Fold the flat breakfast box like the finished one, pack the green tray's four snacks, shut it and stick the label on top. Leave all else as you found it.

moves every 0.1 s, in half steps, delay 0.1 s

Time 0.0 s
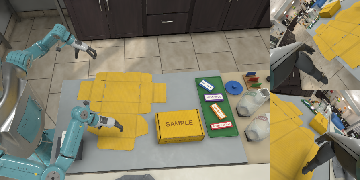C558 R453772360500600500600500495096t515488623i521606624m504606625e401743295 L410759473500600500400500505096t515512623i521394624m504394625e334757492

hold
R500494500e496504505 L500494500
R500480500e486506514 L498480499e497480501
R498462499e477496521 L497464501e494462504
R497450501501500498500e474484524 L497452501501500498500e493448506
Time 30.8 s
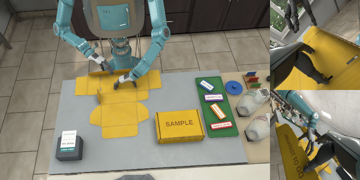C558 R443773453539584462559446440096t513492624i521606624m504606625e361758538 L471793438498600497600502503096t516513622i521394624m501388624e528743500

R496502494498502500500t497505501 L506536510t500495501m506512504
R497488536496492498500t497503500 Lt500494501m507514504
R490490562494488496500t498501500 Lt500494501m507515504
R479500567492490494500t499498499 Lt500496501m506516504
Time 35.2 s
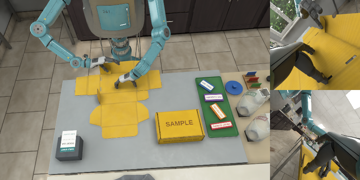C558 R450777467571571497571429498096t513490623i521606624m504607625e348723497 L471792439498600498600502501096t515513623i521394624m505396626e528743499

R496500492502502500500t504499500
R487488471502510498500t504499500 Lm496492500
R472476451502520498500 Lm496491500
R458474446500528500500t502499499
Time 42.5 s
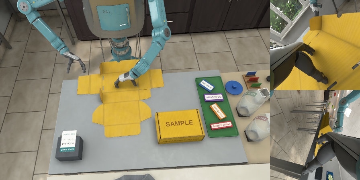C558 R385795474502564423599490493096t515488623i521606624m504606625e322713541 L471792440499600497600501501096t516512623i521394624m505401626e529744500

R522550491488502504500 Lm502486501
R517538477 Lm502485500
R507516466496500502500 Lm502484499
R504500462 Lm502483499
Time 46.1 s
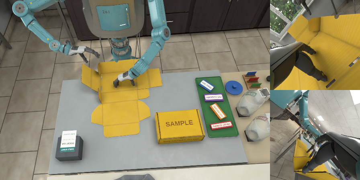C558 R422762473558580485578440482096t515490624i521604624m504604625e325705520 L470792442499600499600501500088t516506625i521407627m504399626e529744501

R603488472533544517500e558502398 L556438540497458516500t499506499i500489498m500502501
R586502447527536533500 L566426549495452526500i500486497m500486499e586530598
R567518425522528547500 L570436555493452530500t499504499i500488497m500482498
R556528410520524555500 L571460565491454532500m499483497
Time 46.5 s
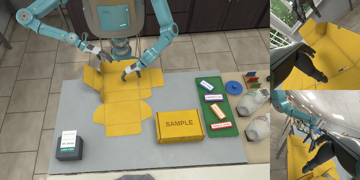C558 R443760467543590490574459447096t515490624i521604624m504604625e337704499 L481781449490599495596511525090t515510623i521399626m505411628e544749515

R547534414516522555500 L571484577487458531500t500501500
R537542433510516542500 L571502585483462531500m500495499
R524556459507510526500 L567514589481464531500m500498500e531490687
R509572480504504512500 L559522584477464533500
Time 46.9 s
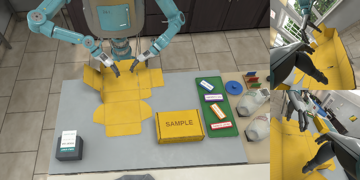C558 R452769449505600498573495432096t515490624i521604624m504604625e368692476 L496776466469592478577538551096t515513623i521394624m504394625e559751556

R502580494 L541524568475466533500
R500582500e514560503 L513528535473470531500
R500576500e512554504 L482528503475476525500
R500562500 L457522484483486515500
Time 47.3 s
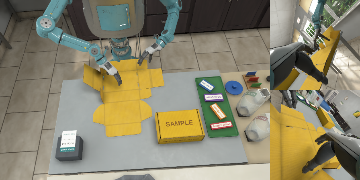C558 R453785447501600499572498431096t515490624i521604624m504604625e372703476 L501781476457577454552564557096t515513623i521394624m504394625e549752580

R500548500 L453512480492496508500
R500536500 L473504487
R498530502
Rm500503501
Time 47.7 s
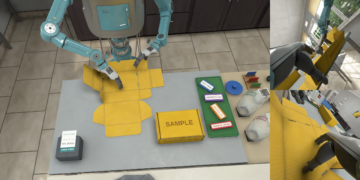C558 R453793447502600498572497431096t515488623i521604624m504602624e373708476 L494783473454572447547570555096t515513623i521394624m504394625e543755579

R496528504
Rt501504501
Rm500505502
Rt501505502m500506502 L500500498
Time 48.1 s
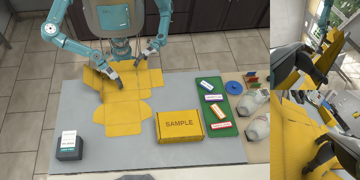C558 R453793447502600497572496431096t514486622i521604624m504601624e373708477 L494783473455572448547569555096t515513623i521394624m504394625e543755578

Rt501506502m500507502
hold
Rt502507502m500508501
L502498492
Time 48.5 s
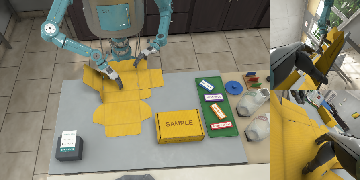C558 R453792447503600497572496431096t514487623i521604624m504601626e372709477 L494782473455572448547569555096t515513623i521394624m504394625e543755579

Rt502507502m500509500 L505488480498502500500
R496530502t502508502m500509500 L503478466498506502500
Rm500509500 L498470454498514502500
Rm500510499 L488468449500524502500
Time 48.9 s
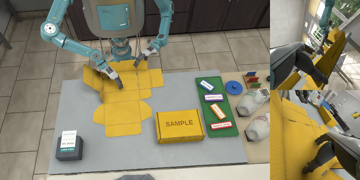C558 R453792447503600497572496431096t515488623i521604624m504602626e372709477 L494779469452571448548570552096t515513623i521394624m504394625e546756572

Rt502508502 L472470453500532500500
Rt502509502m500509499 L458474460500538500500t500498501
Rt502510503m500507500 L443478474500540500500t499497501
Rm500505501 L434486489500540500500
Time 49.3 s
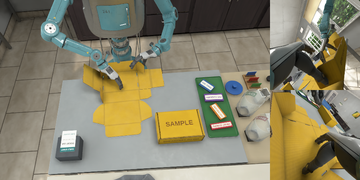C558 R453793447502600497572497431096t515487622i521604624m504608625e373708476 L488774462443571458557571541096t516515622i521394624m504394625e549757558

Rt503511503m500504501 L432498503502540500500t499496501
Rm500503500 L433508515502536500500t500496501
Rt503509502m500502500 L443516526500530500500
L455524532500524500500t501497501
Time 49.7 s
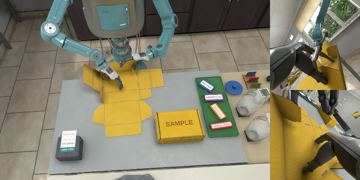C558 R453793447502600497572497431096t515488623i521604624m504608625e373708476 L472773464433571478568570522096t514512623i521394624m504394625e545759542

Rt502508501m500501501 L465526535500520502500
Rt502507501m500500501 L477526529502514502500
L489516516
Rm500498501 L498508504502502500500t502500500
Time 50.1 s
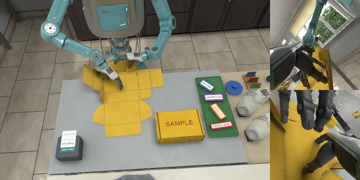C558 R453793447502600498573497431096t515488623i521604624m504608625e373708476 L466777471430571486569571513096t513510623i521394624m504394625e543760543

Rt502506501m500497502 Lt503501500
L504500490500498500500t504501500
Rm500496502 L517488473500488500500t504502500
Rm500495502 L532476455500478500500t503502499
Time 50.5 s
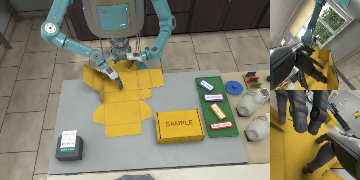C558 R453793447502600498573497431096t515488623i521604624m504608625e373708476 L466777470431571486570570513096t515510624i521394624m504394625e543759542

L546474452502472500500t502502499
Rm500494502 L556480458500468502500
L563486468500464502500t499501500
Rm500493502 L569488473500464500500t498500500
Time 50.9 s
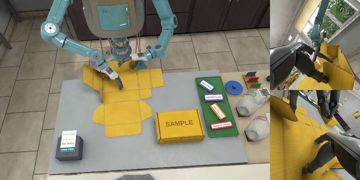C558 R453793447502600498573497431096t515488622i521604624m504608625e373708476 L475772462434571474566571526096t518512623i521394624m504394625e546759544

Rm500492502 L573482467500474500500
L563478464500486500500
Rm500491502 L537486475500494500500
Rm500491502
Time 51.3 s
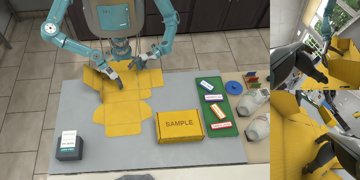C558 R453793447502600498573497431096t515488622i521604624m504607625e373708476 L489768456440571462560571538096t516512623i521394624m504394625e551757549

Rm500491502 L502502496
Rm500490502
hold
Rm500489502
hold
Rm500488502 L498504494
hold
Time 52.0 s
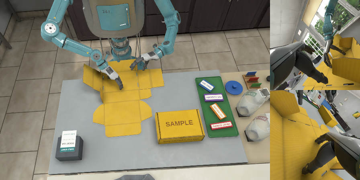C558 R453793447502600498573497432096t515487622i521604624m504607625e373708476 L491768455441571462560571538096t515512623i521394624m504394625e551756548

Rm500487502
Rt501507501
hold
Rm500486502
Rm500486503
Rm500485503 Li499500500m500508500
Rt501508502 Li497500500m500531494
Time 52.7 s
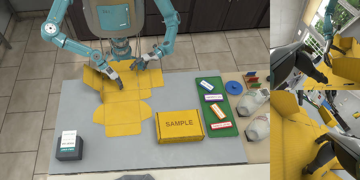C558 R453793447502600497573496432096t515486622i521604624m504606625e373708476 L491768454441571462560571538096t515512623i521394624m504394625e551756548

R494528506504502502500t501508502 Li495500499m501553473
Rt501509502m501486502 Lm502548456
Rt501509502m501486502 Lm502528458
Li499497499
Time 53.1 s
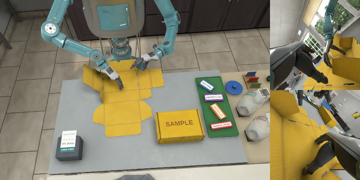C558 R454792447502600497573496431096t515486622i521604624m504605625e373708476 L491768454441571462560571538072t515512623i516398625m505451590e551756548

hold
Lm500501497
Rm500485502
hold
hold
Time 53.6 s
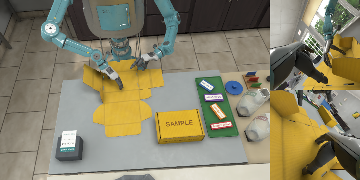C558 R454792447502600497573496431096t515486622i521604624m504605625e373708476 L491768454441571462560571538071t516512623i516394624m506457574e551756548

hold
L507512482504504492500t499489502i499505502
L511520468509506484500t499484501i499511502
L516524461511506480500t500484496i500511501
R492530506m501485501 L516526461511506478500t500488491i500512497
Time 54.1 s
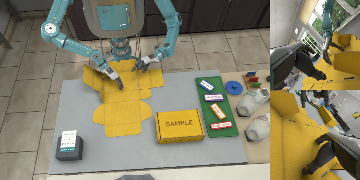C558 R454792447502600497573496431096t515487622i521604624m504605625e373708476 L493771451445576466565565539054t515499624i515403626m506457574e553755544

L516526461511508478500t501488484i500511491
Rm501484501 L516526461511508480500t500493489i500512484
L516524463509506480500t500495492i501509486
Rm500486502 L516526463509506478500t500496497i500501501
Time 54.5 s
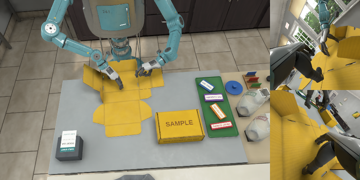C558 R454792446502600497573496431096t515487622i521604624m504603625e373708476 L497777442456587476577550539031t516485609i516421610m506457574e554751529

L516526463509506478500t501488496i501508503m500500497
Rm500487502 L514524461511508480500t500500501i500500499m500499500
Rm500488502 L514526461511508480500t500496500i501508493m500500499
L516526463511506478500t500505500i499495498m500500502
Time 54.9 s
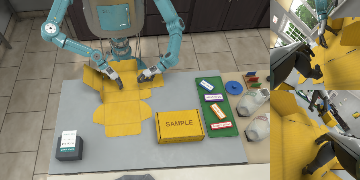C558 R454792447502600497573496431096t515487622i521604624m504603625e373708476 L500782435469594484586535538024t516480608i516425610m506456573e552746518

Rm500489503 L516526463509506478500t500501499i499497500
L518526463509506480500t500504499i500497498
L516528463509508480500
L515526465509506480500
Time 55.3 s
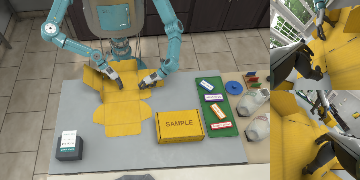C558 R454792447503600497573496431096t515487622i521604624m504603626e373708477 L504788428482598492591520535028t516483607i516423608m506456574e547741507

Rm500490502 L511526470509504484500
L509526480506504488500
Rm500491502 L504524490
L502524496
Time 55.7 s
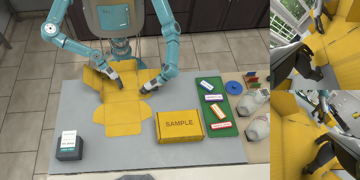C558 R454792447503600497573496431096t515487622i521604624m504603626e373708477 L507792425490599497594511533028t516483607i516423608m506456575e543737500

L502524496
Rm501492502 L498524496
L490516496
L484508497
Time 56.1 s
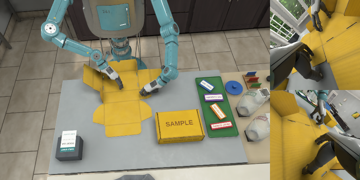C558 R453792447503600497572496431096t515487622i521604624m504603626e373708477 L506796424490599496594510533028t516483607i516423608m506456575e540737499

R494530506t500508502m500493502 L482504497
L482504497500500502500
L484496497498500508500
Rm500494501 L484486497495500516500
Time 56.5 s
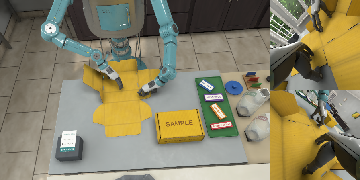C558 R454792447503600497572496431096t515487622i521604624m504603626e373709477 L504796424489599496594512533030t515485607i516423608m506456575e540738499

L484476497493500524500
Rm501495501 L484468499491500530500t502497499
Rt501508502m501496502 L482462499489500534500t502496498
L476462499489500536500t503495498
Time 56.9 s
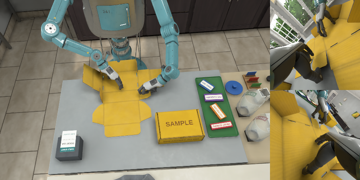C558 R453792447502600497572496431096t515486622i521604624m503602625e373708477 L502790424474596490591528532032t514486608i516423608m506456575e541739501

Rm502497502 L466464499491500530500
L454472498495500520500t503496498
Rm502498502 L438486496502500502500t503497499
L424500495507500486500
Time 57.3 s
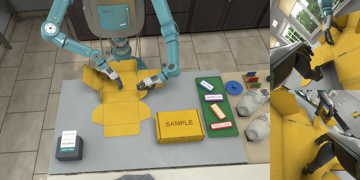C558 R453792447502600497572496431096t515487622i521604624m503602625e372709477 L498781423459590485585544530026t515481606i516423608m506456575e542741504

Rm503499502 L416518495511500474500t502501501e475494481
L420532495513500471500t502504502
L428540493513500472500t501507502
Rt501507501m502499501 L436528492509500474500t500504501
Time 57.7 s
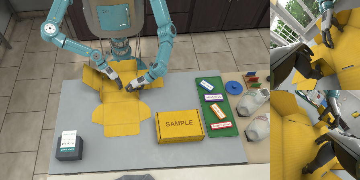C558 R453792447502600497572496431096t515487622i521604624m504603626e372709477 L480784422479598493592522532027t518482606i516423608m506456575e534739498

Rm502500501 L446538494507500480500t499503501
L456544494505500486500
L468548495
L478544495t499501500
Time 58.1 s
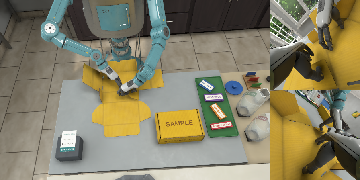C558 R453792447502600497572497431096t515488622i521604624m504603625e372708477 L471792422490599497594511533030t517485607i516423608m506456575e524737494

Rt500507501m502500501 L490528496t499500500
hold
hold
L500512498500500500500t498499500
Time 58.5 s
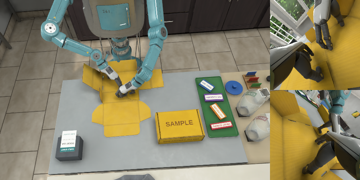C558 R453792447502600497572497430096t515488622i521604624m504604625e373708477 L470794421490599496594510533030t517485607i516423608m506456575e523737493

Rm503500502 L512494498t498499499
L524472499t498498499
Rm503501502 L536456499
L544458502
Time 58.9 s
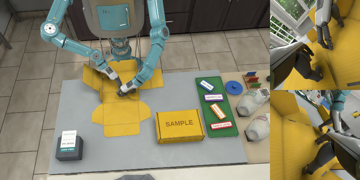C558 R453792447502600497572496430096t515488622i521604624m504604625e372708477 L474788422491599496594510533028t515483607i516423608m506456575e528737494

L550470502
L554480502502504502500t501501500
Rm502502501 L552486506502514502500
L548486510500524504500
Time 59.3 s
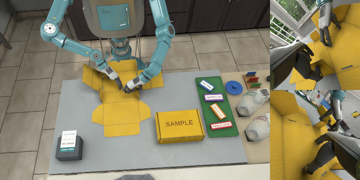C558 R453792447502600497572496430096t515488622i521604624m504603626e372708477 L485783423490599497595511529028t516483607i516423608m506456575e535736496

L541488514500532504500
L535488515500536504500
Rt499507502 L522492509500524504500
Rm502503501
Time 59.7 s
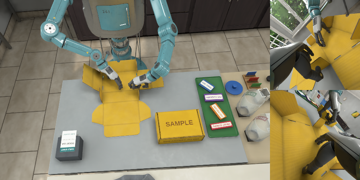C558 R453792447502600497572496430096t515488622i521604624m504603626e372708477 L492780427486599498599514508029t516483607i516423608m506456575e538733494

L502504498502502500500
hold
Rm502504500
Rm502505500
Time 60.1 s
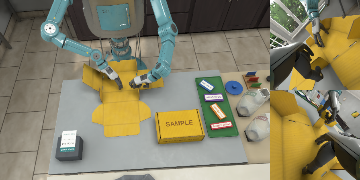C558 R453792447502600497572496430096t515488622i521604624m504603625e372709477 L492780427486599499599514508029t516483607i516423608m506456575e537733494

Lt501501503i500497505m500500503
L500502496t502508512i500489514m499496520
Lt500517516i502479516m498475542
Lt498524512i504478510m498451544
Rm502505500 Lt499520504i505488503m499444527
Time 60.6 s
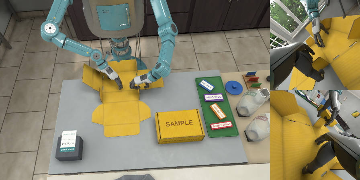C558 R453792447502600497572497430096t515488622i521604624m504604625e372708477 L492780427486599499599514508068t517501623i518400625m504434617e537733494

Lt499510500i504494499m500465508
Lt499505499m500482500
Rm502504501 Lt499502500m500493500
hold
